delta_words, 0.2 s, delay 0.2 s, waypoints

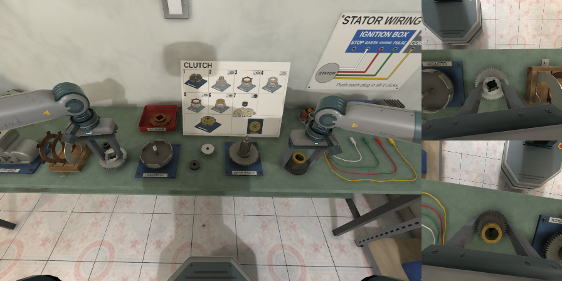R 327 589 377, 0 100 0, -100 0 2, 89. L -372 559 392, 0 100 0, -99 0 -12, 51. Base. Head 0 50. Camera 1363, 0 77 64, 100 0 0

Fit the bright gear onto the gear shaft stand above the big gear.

R right 1 up 2 near 1 tipaway 0 close 10 L right 50 up 90 tipaway 0 close 10 B500500500 E500499
